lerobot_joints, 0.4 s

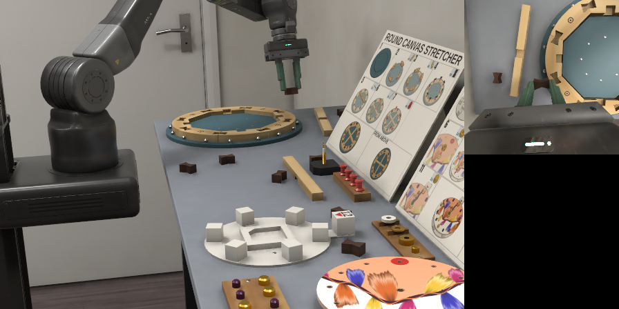R joints -43 58 52 -14 80 -49, 601 342 95, 4 -29 -96, -99 -10 -1, 31. Torso joints 487. Base. Camera 161 -1666 488, 13 95 -27, 99 -15 -5
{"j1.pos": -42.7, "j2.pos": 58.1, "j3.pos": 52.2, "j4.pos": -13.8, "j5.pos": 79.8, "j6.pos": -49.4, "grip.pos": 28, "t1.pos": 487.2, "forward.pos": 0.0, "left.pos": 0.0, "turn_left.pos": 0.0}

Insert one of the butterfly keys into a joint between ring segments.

{"j1.pos": -47.3, "j2.pos": 54.9, "j3.pos": 57.0, "j4.pos": -7.4, "j5.pos": 79.6, "j6.pos": -30.7, "grip.pos": 1, "t1.pos": 487.2, "forward.pos": -0.1, "left.pos": 0.0, "turn_left.pos": 0.0}
